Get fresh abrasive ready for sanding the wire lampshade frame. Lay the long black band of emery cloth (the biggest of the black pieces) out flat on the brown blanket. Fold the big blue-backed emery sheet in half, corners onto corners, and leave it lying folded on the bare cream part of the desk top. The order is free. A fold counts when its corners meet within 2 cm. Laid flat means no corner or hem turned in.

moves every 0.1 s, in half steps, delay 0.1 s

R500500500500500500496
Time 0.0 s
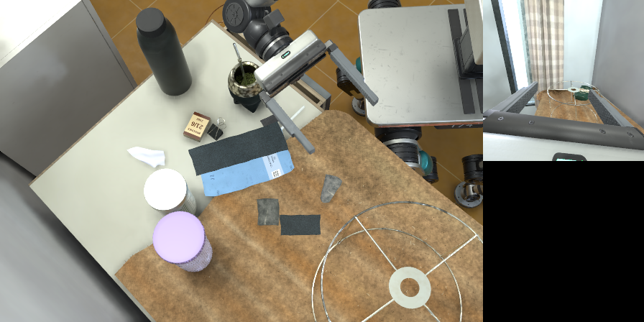C569 R525718345560507420420513442128e538653435

R496504501502502503500
R488510503506504506493
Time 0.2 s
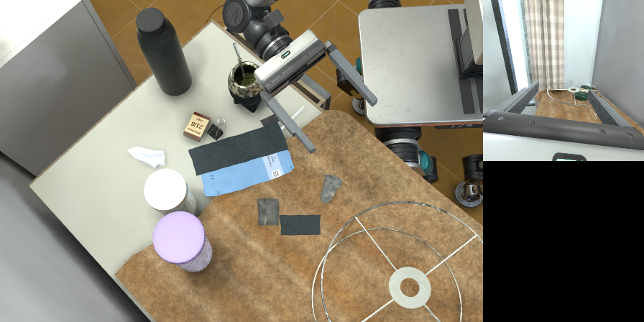C569 R525718345559507420420513442124e538653435

R476522507514510510500
R462534511520514516491
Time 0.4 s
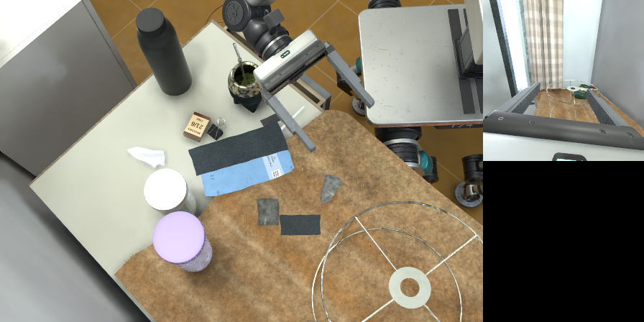C569 R524719345558511419419513443117e539652435

R451544513526520521500
R443552516531522525491
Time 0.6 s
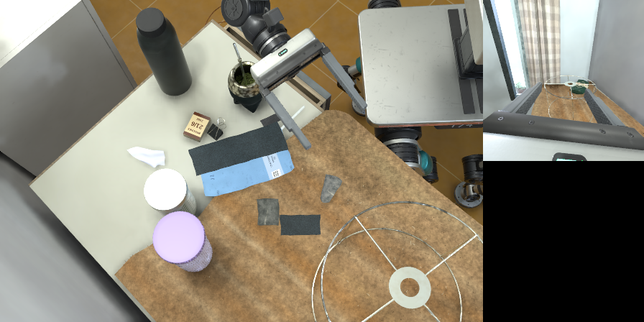C569 R520722346553518417415512448108e540650435

R439554516532524527500
R437556517533524528491
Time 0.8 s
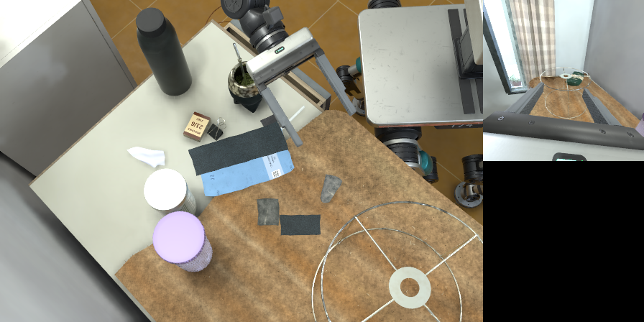C569 R516727348546529416412510454099e542647435

R436556518533526528500
R436556518533526528491
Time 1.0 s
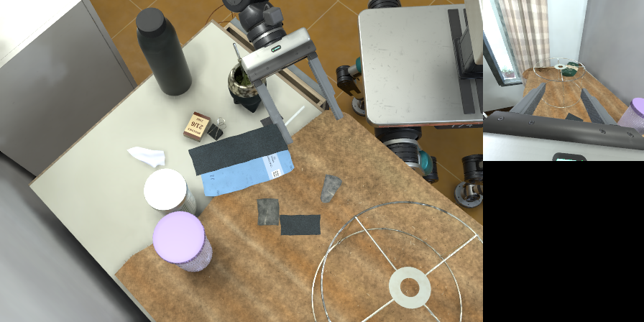C569 R511731349538539416408507461090e544644434

R437556520535526527500
R436556518535524527492
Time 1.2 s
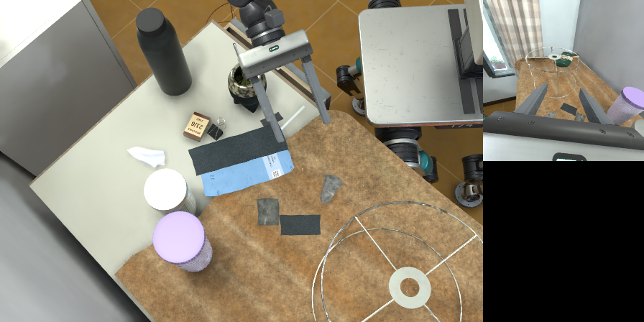C569 R506735350529549418405503468081e546642433

R437556517535524527500
R436556518534526530491
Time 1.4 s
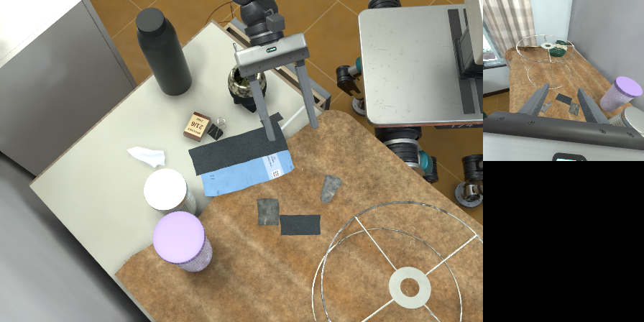C569 R501740352520558421403499474073e548640431

R436556518534526530500
R436556518534526530491
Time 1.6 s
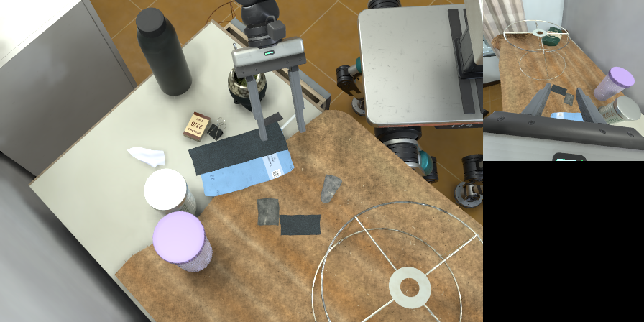C569 R495745353508568427402492482056e550638429

R437556517535526527500
R437556520535526527491
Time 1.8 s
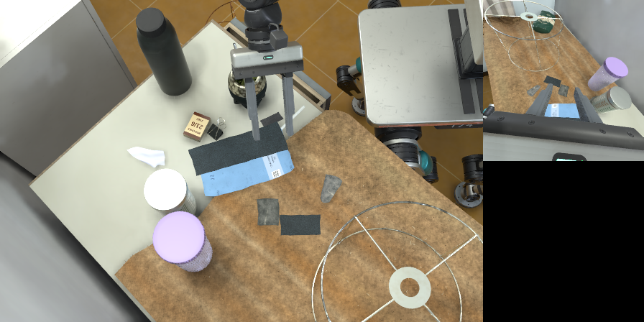C569 R491749354500573432402487486055e551637426

R437554517535524527500
R436556518533524528491
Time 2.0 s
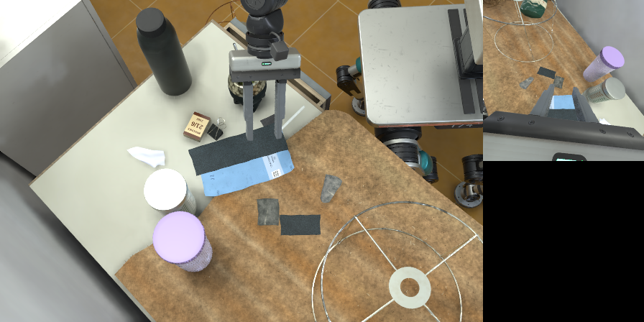C569 R486753356490579439402481491046e552636423

R437556517533524528500
R437556517533526528491
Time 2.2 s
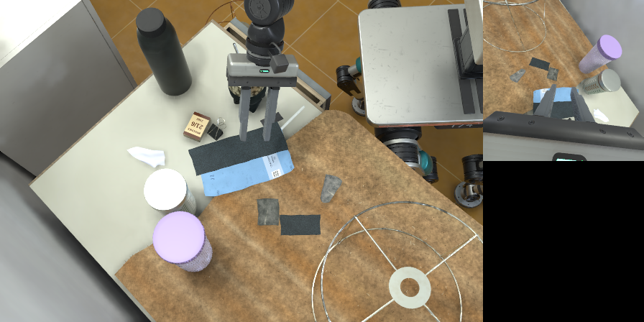C569 R480758357478583449404473496029e552637419

R437556517533526528500
R437556517534526530492
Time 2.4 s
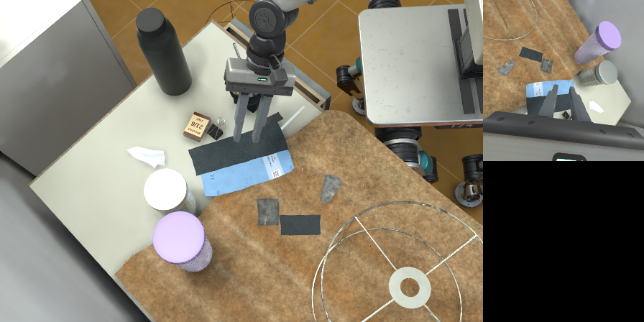C569 R476762358471585456405468500028e553638414

R436556518536526529500
R437556517536526529491
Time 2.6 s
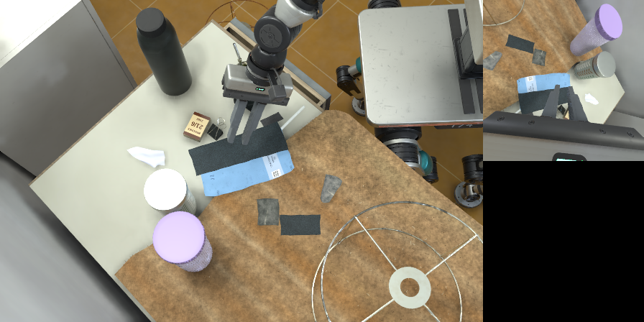C569 R471766360462586466408461503020e554641407

R437556517533526528500
R434556517533526528495
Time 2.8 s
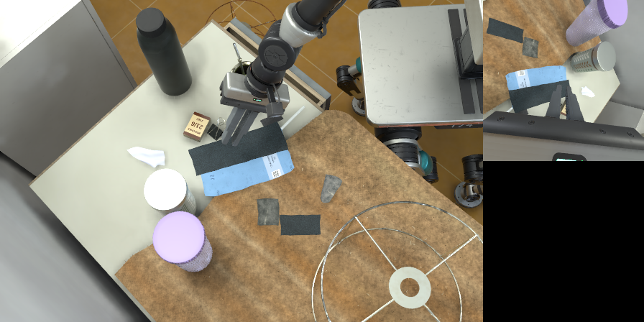C569 R466771361454586477411454505011e556645397

R429562520533524528500
R422570520533524528495
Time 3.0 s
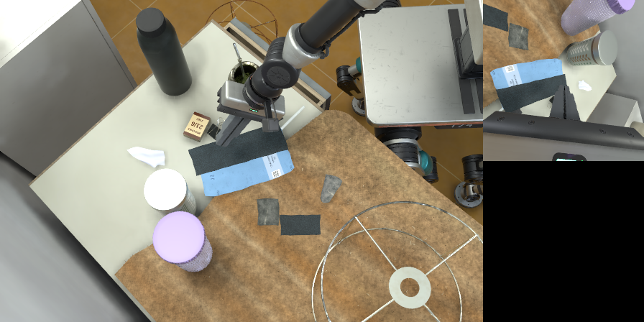C569 R461776363447584487415447507002e558653385

R417572519529520526500
R418576518521514522500
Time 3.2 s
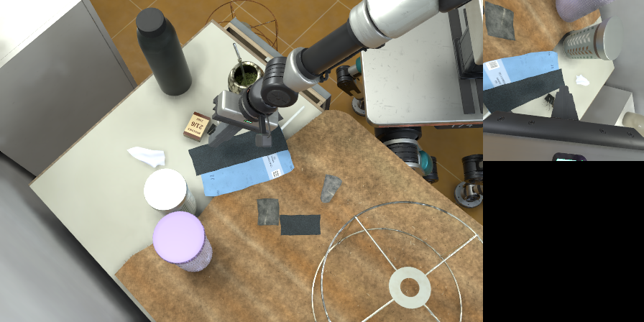C569 R455782365441581498419441507000e562665373

R428568514514508515500
R444560513
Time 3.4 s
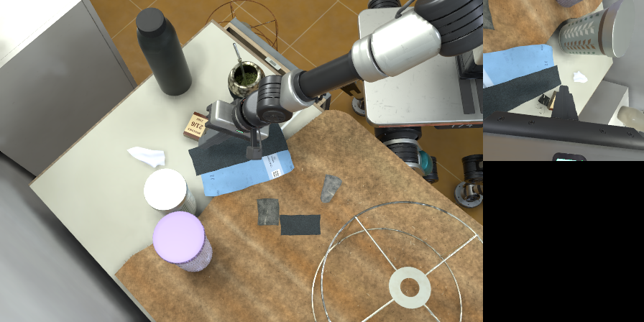C569 R449787366437578503422437506000e563678368

R463542510
R480526506
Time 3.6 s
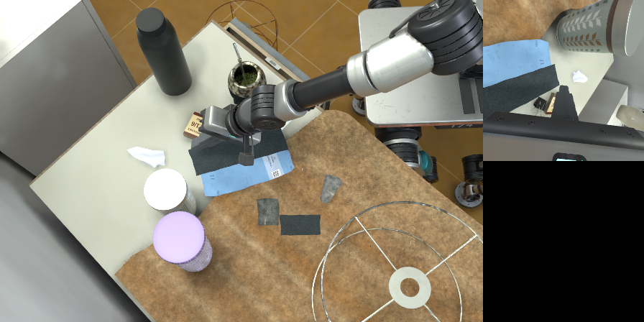C569 R445791367436577505423436506000e561684367

hold
hold
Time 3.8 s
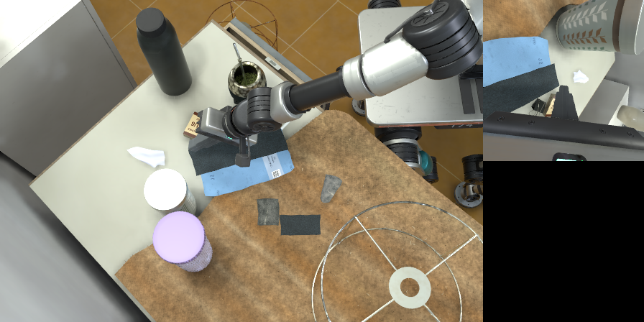C569 R444792367436577505423436506000e561686367

hold
hold
hold
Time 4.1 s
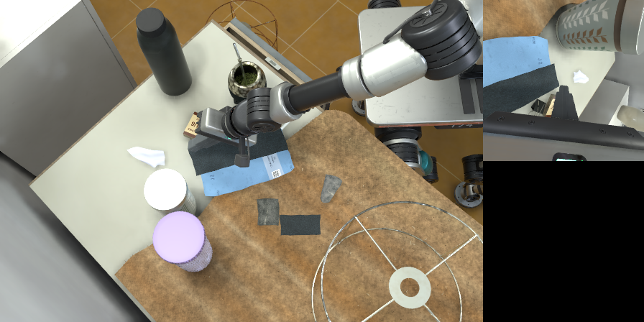C569 R444793367436577505423436506000e560686367

R500504500
R498510501
R497514499
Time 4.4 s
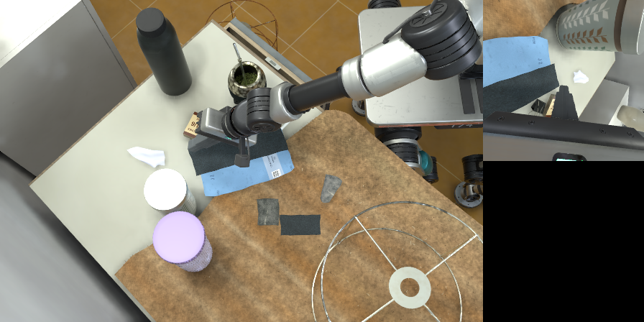C569 R444793367436577505423436506000e560686367

R496516501
R496516501
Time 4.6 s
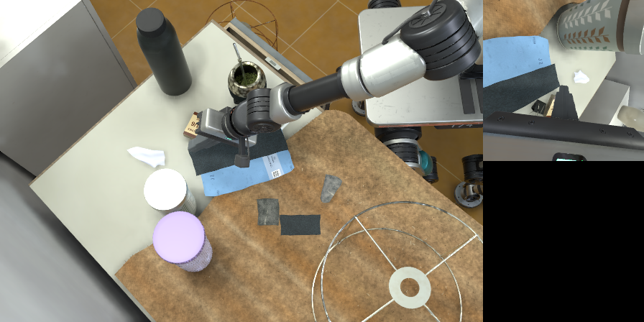C569 R444794367436577505423436506000e560688367

R496516501
R496516501
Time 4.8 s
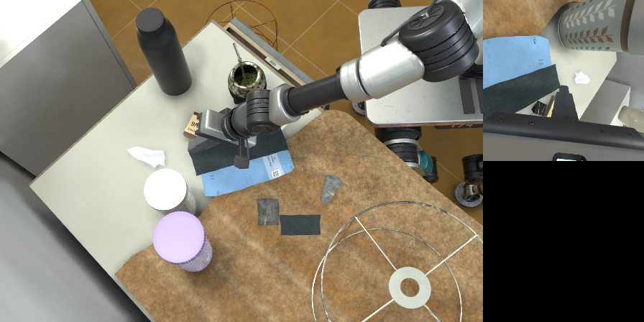C569 R443795367436577505423436506000e560689368

R497514499
R497516499501502502500
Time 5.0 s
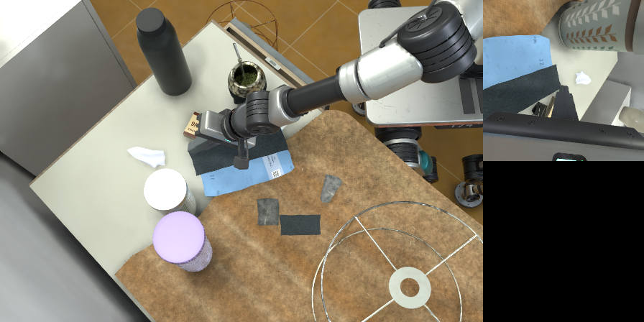C569 R443796367436577505423436506000e559690368

R497516499
R499516498
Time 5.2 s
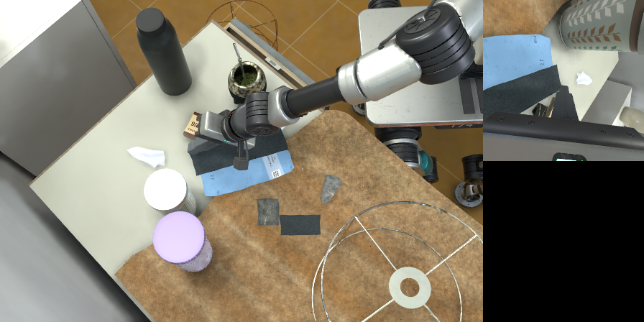C569 R443798367436577505424436506000e560692367

R500516500
R500516500
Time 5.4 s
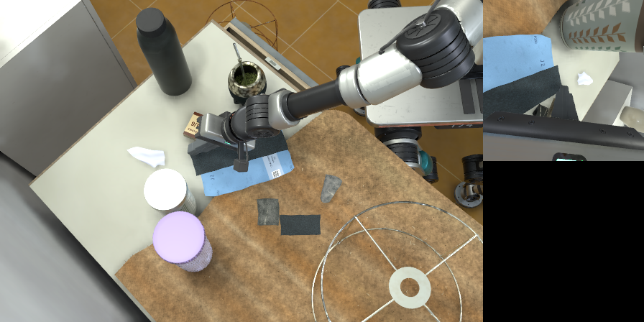C569 R443799367436576506424435506000e560693367

R500516500
R500516500
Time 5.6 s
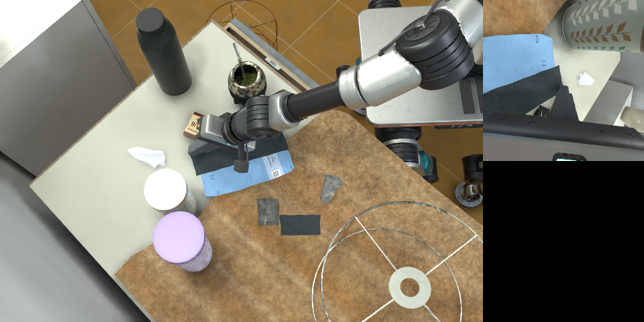C569 R443800367435576506424435506000e560694367

R500500500
hold
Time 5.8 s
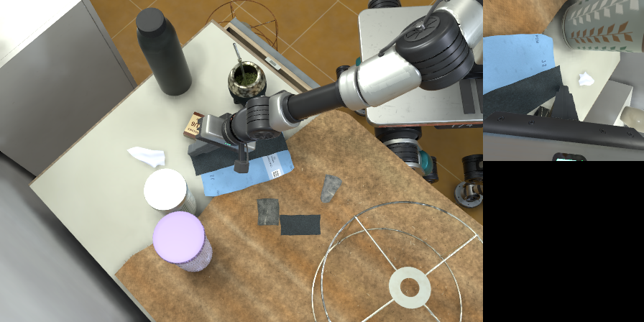C569 R443800367435576506424435506000e560694367

hold
hold
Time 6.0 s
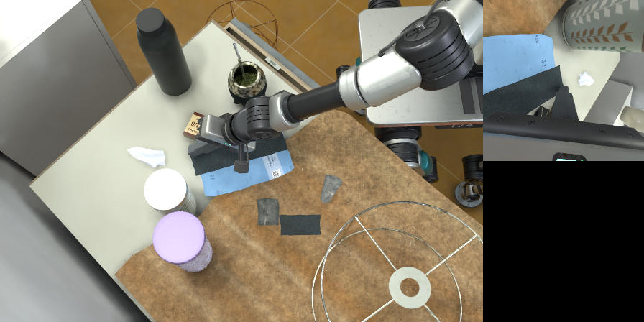C569 R443800367436576506424435506000e560694367

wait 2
R500502500
R500504500
R503504501500502500500
R510506501499506498500
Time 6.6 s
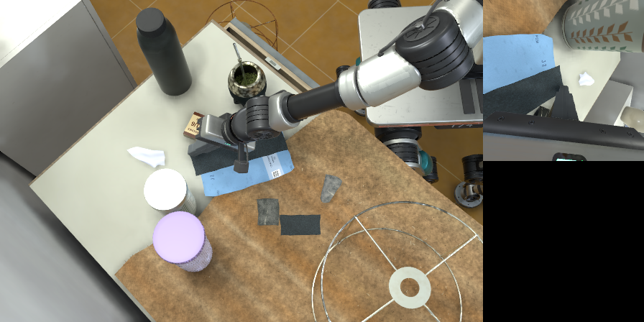C569 R443800367435576506424435506000e560694367

R522506505499514498500
R540506507499522498500
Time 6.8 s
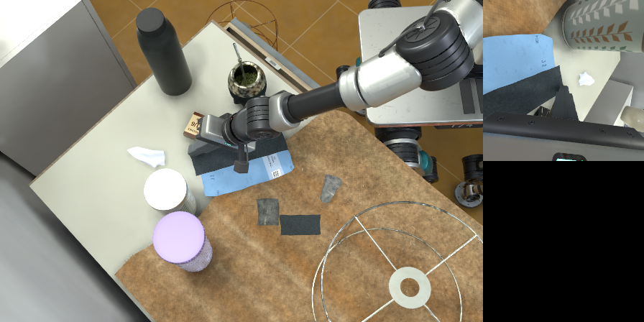C569 R443800367436576507424435509000e561695366

R560506511500530500500
R575506515502532499500
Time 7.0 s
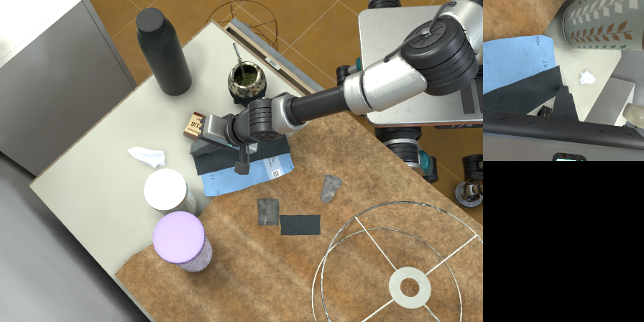C569 R447800368436576511425435514000e566697362

R583506520502534499500
R587506524502532499500
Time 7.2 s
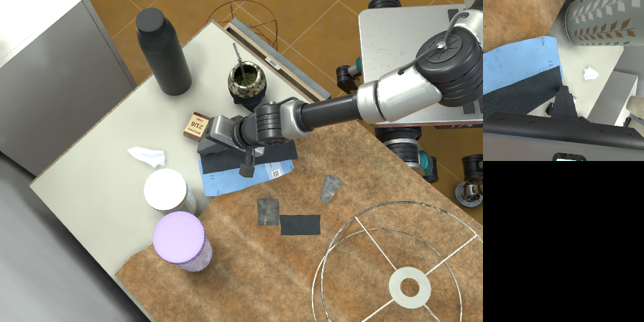C569 R451800369437576515426435519000e573700358

R583506524502528499500
R571506520501522497500
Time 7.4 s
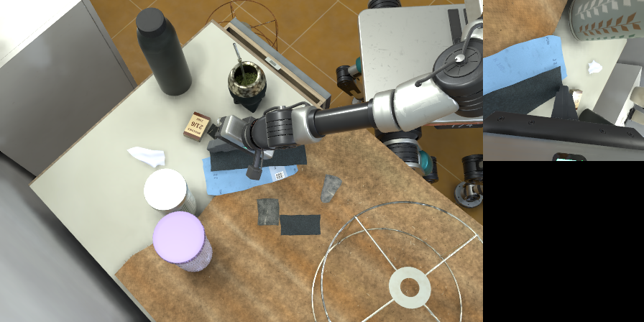C569 R459800371439576522429435526000e579702355

R551506516501516497500
R533506510
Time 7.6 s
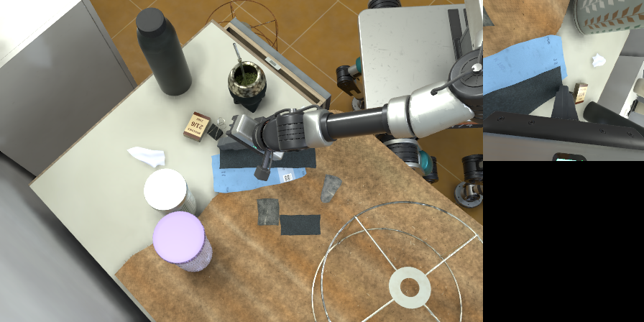C569 R464800372440576524430435529000e583702353

hold
hold
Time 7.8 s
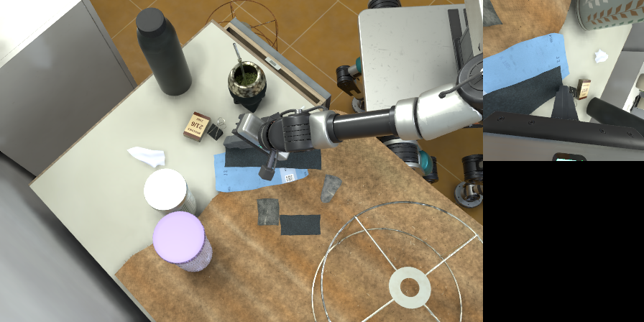C569 R465800373440576525430435530000e584703353

hold
hold
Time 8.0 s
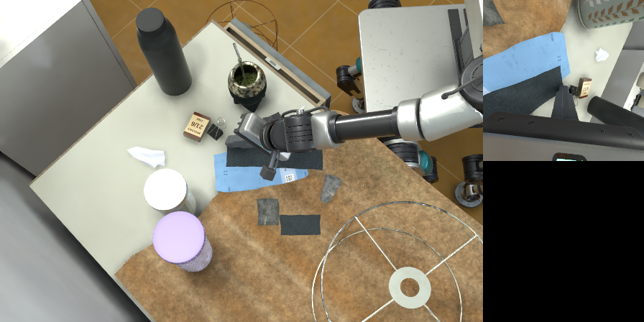C569 R466800373441576526430435530000e585703353

R504490502
R506472501
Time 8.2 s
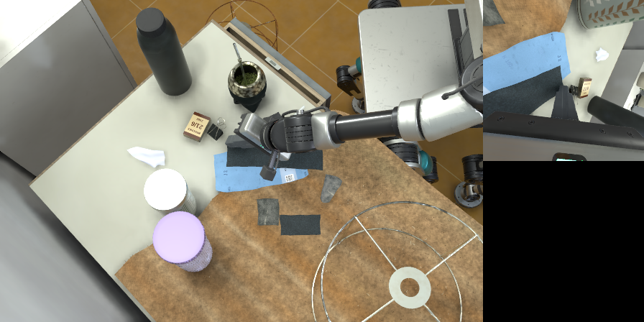C569 R466800373441576526430435530000e585703353

R518452498499490498500
R532442494499478498500
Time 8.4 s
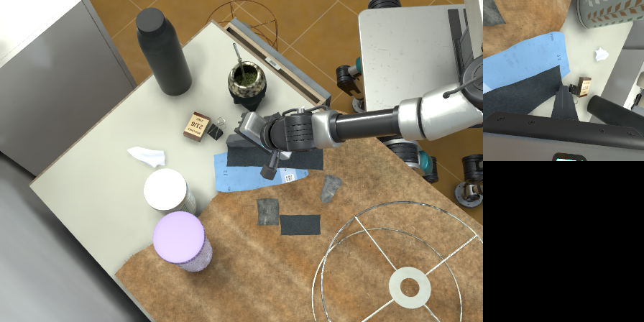C569 R467797373441577525429436530000e585699353

R551456493501466497500
R564474492501458497500
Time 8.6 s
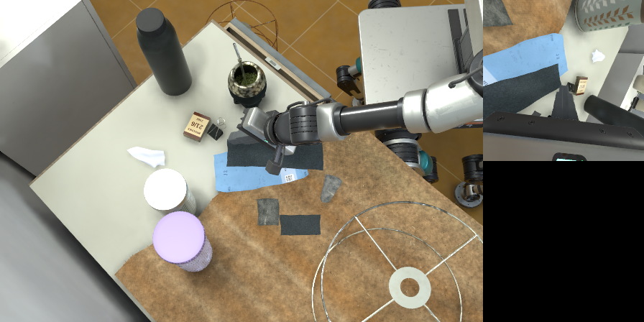C569 R471792372439577519426436522000e585688353

R571490492502454496500
R574490485502452496500
